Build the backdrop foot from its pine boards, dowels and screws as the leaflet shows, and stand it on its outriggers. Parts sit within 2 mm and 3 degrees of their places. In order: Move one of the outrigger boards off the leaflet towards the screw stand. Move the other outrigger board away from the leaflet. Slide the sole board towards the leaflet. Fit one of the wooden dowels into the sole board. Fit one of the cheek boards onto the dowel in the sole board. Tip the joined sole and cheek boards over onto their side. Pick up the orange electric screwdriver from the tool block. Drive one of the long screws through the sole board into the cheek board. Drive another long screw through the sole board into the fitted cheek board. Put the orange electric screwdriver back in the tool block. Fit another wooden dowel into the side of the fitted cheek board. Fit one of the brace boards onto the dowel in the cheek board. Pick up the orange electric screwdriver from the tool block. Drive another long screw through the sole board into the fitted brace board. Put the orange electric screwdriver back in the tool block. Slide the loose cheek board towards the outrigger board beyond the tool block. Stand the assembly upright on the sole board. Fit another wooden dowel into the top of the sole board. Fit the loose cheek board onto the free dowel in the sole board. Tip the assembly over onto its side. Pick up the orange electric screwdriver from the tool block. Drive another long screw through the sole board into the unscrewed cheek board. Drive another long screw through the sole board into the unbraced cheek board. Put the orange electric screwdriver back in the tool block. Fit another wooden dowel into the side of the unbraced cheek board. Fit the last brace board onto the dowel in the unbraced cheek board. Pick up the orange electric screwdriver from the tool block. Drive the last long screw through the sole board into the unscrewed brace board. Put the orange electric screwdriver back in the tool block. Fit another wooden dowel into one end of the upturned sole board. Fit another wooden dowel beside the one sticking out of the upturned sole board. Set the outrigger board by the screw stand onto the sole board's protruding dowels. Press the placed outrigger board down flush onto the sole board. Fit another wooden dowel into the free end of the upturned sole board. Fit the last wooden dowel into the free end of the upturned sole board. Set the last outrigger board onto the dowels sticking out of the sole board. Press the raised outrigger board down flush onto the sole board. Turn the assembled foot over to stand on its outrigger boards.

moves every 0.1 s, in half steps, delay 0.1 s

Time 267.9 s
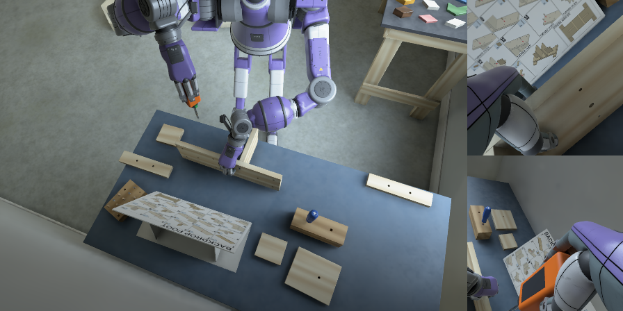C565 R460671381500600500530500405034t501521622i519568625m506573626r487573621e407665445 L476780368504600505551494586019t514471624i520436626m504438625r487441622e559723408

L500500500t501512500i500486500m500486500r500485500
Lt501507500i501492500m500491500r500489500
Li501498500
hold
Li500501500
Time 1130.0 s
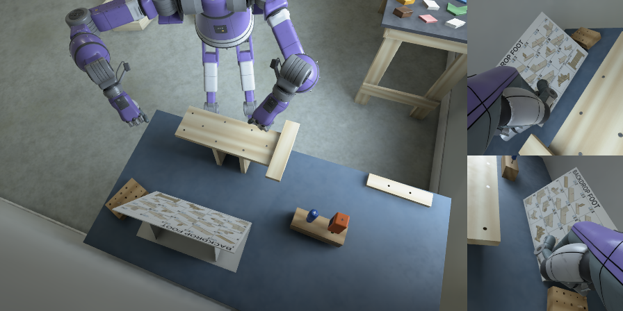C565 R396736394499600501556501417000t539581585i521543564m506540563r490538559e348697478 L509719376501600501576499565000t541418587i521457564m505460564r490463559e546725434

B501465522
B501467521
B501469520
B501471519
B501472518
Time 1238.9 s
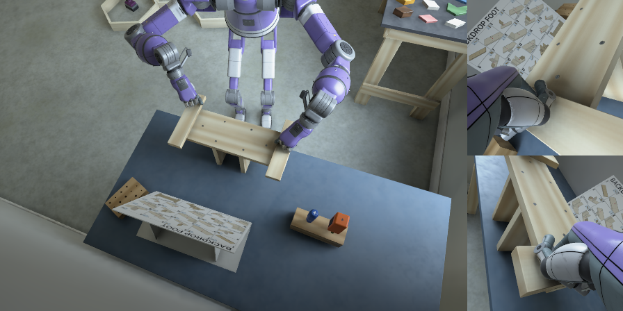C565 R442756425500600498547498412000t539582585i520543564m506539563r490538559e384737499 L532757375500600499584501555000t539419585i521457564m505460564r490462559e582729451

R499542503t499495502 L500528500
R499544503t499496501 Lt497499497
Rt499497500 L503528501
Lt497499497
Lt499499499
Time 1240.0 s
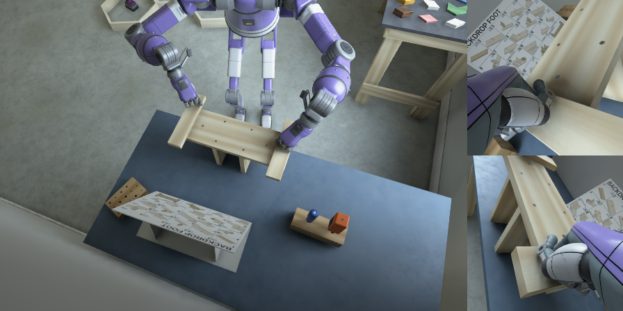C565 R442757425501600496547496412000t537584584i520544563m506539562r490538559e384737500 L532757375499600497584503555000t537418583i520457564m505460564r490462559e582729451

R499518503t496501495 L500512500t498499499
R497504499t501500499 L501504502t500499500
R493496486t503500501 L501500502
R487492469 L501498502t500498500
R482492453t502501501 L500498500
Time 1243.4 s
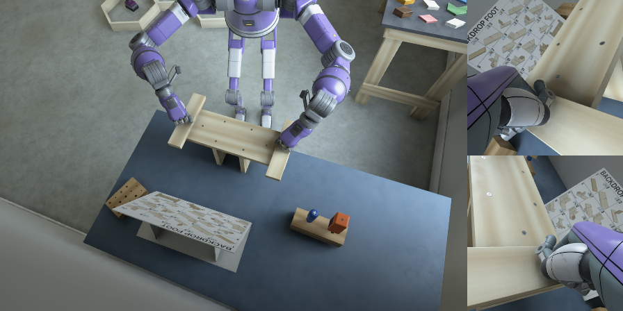C565 R435755408499600500547500412000t539582586i520544564m506539563r490538559e389736489 L532756375500600500584500555000t538419584i520457564m505460564r490462559e582728450

R525502559
R524502557
R522502554
R517508539 L500504500
R510514524 L500508500
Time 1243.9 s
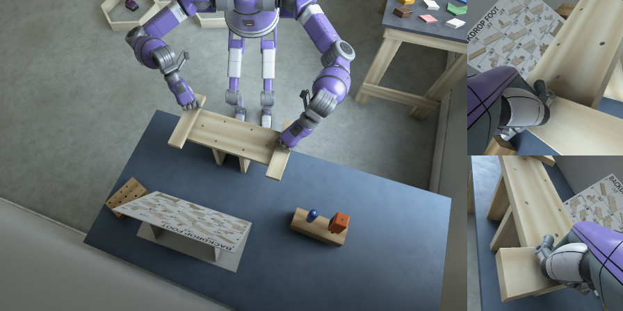C565 R441756424499600500547500412000t541582587i520544564m506539563r490538559e385737497 L532756375500600500584500555000t538419584i520457564m505460564r490462559e582729450

R503518512 L500512500
R502524504t496501497 L500514500
R501532502t497498500 L500520500
R501538502t498496502 L500524500t500498500
R499542503t499495502 L501528502t498498498
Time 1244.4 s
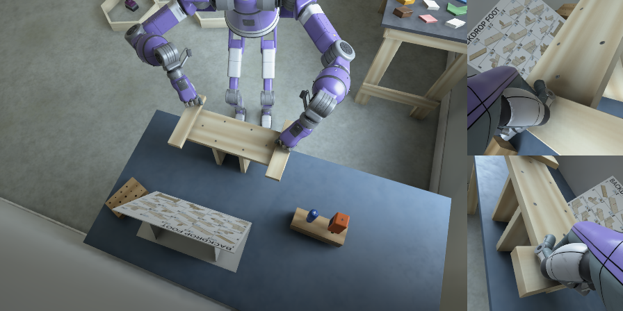C565 R442757425500600498547498412000t539582584i520543564m506539563r490538559e384737499 L532757375499600498584501555000t538419584i520457564m505460564r490462559e582729451

R499544503t499495502 Lt497498497
Rt499495501 L502528499t497500498
Lt497500498
Lt499499499
Lt497498498
Lt499498500
Lt497498498
Lt497498496
R500538504 L503524501
R500530504 L503520501t497498497
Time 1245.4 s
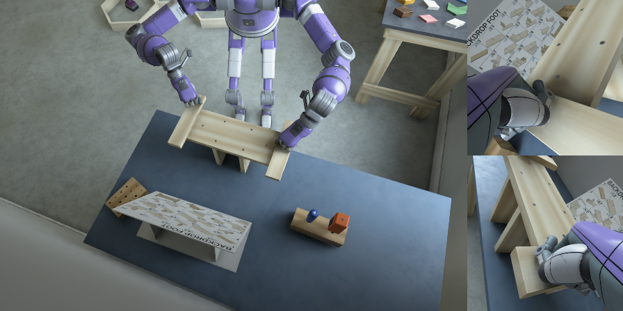C565 R442757425501600496547496412000t537579582i520542563m506538562r490538559e384738499 L532757375499600497584503555000t536418583i520457564m505460563r490462559e582730451

R499518503 L502512499t500498500
R497504499t501506502 L500504500t500498501
R493496486t496509500 L501500502t501498501
R487492469t498507500 L501498502
R482492453t501503500 L500498500
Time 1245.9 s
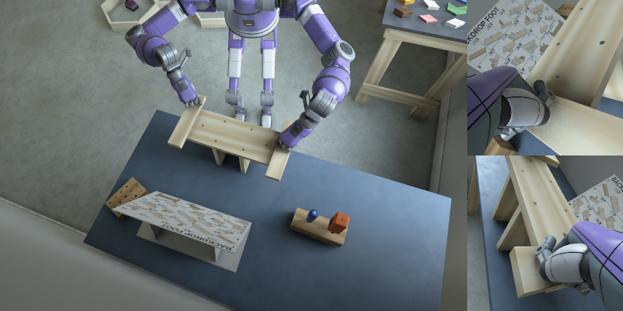C565 R441757424500600500547500412000t538582585i520543563m506539563r490538559e385737497 L532757375500600499584500555000t538418585i520457564m505460564r490462559e582729451

R477496444t502501499
R475500441e516492470
R475502441 L500500500
R476500443t500501499
R479502448
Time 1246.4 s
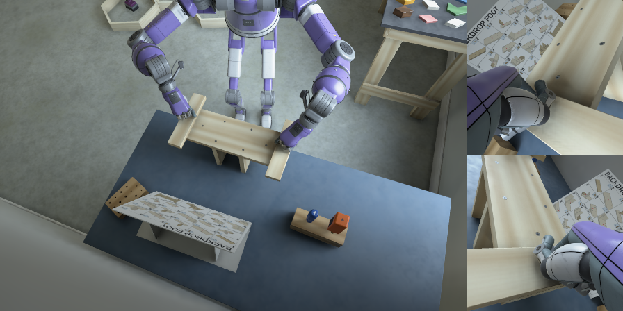C565 R434755408500600501548501412000t540582587i520544563m506539563r490538559e390736487 L532756375500600500584500555000t539418585i520457564m505460564r490462559e582728451

R485508461 L500504500
R490514476 L500506500
R495518489 L500510500
R498524496t497502497 L502516499
R497532499t496500498 L502520499
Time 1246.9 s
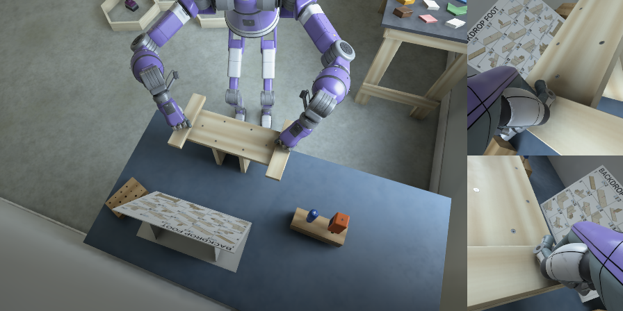C565 R431757400500600499548499412000t541582586i520544563m506539563r490538559e393736484 L532757375500600499584501555000t539418585i520457564m505460564r490462559e582729451

R498538501t497499499 L501524497t497499498
R498542501t498497500 L501528497t498500499
R498544501 Lt498501500
Rt498497500 Lt498502500
L501528497
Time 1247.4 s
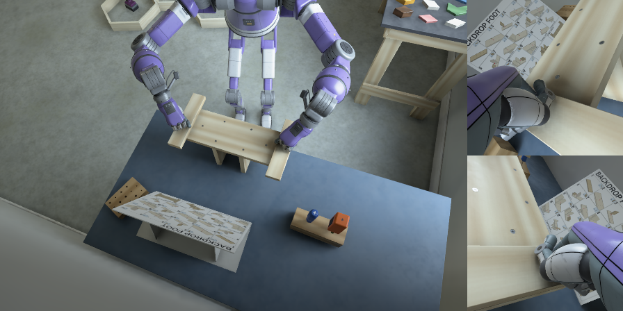C565 R432757400501600496547496412000t538580582i520542564m506538561r490538559e392737485 L532757375499600498584502555000t537419583i520457564m505460563r490462559e582729451

Lt498501500
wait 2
R497538504 L502524499
R497530504 L502520499
R497518504t501504503 L502512499
R499504507t497506502 L502504499
R504498518t496507499 L502500499t500497500
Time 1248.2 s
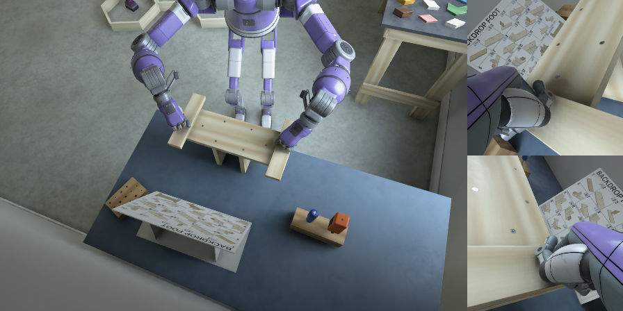C565 R431757400500600498547499412000t538581584i520543564m506539562r490538559e392737484 L532757375499600499584501555000t537420583i520458564m505460563r490462559e582729451

R513492531t497504500 L502498499
R518492547t501502500 L500496500
R521496557t502501499 Lt500498500
R525500561
R525502559
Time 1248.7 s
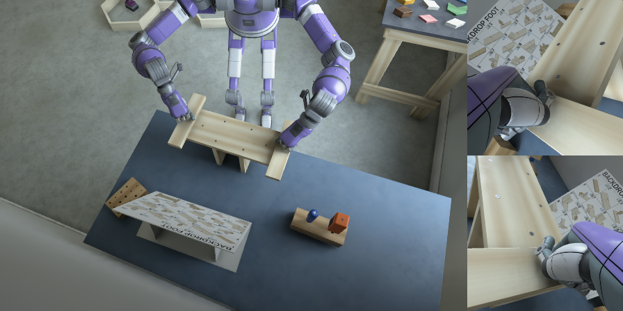C565 R436755412499600500547500412000t540582587i520544563m506539563r490538559e388737491 L532756375500600500584500555000t538419585i520457564m505460564r490462559e582728450

R524502557t500501498
R521502552 L500502500
R517508539e486494522 L500504500
R510514524 L500508500
R503518512 L500512500
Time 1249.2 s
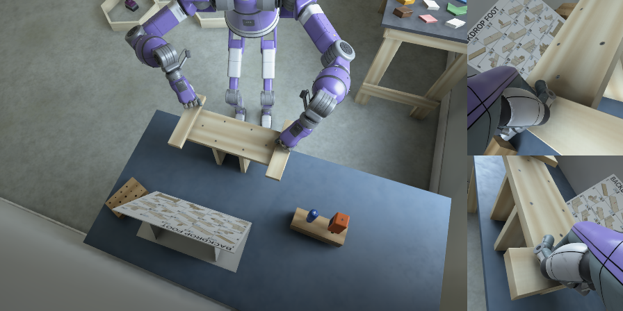C565 R441756424499600500547500412000t541582586i520544563m506539563r490538559e384737497 L532757375500600500584500555000t539419586i520457564m505460564r490462559e582728451

R502524504t497501498 L500514500
R501532502t496500498 L503520501t497498497
R501540502t497498500 L503526501t497499498
R499542503t498497501 L500528500t498500499
R499544503t499496501 Lt498501500
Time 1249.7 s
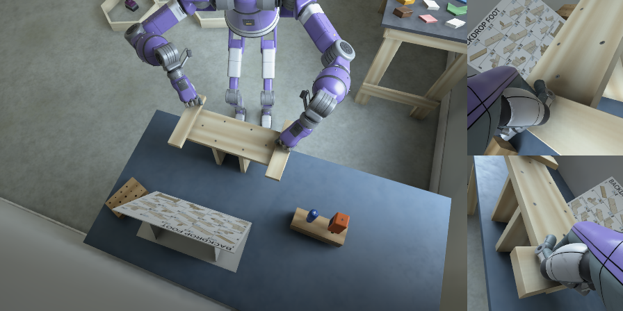C565 R442757425500600497547497412000t538582584i520543564m506539562r490538559e384737499 L532757375499600498584502555000t538418584i520457564m505460564r490462559e582729451

Rt499496500 L502528499t498501500
R500544504 Lt498501500
hold
Rt499505502
Rt496507500 L503528501
Rt495509498
